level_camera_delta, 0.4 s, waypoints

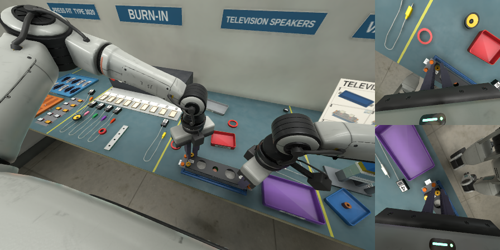R 192 439 141, 0 100 0, -83 0 -56, 17. L 16 439 245, 0 100 0, 91 0 42, 17. Base. Camera 498, 0 74 67, 100 0 0

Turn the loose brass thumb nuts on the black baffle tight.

R500500500500524500496 L500500500501524500497 B500500500
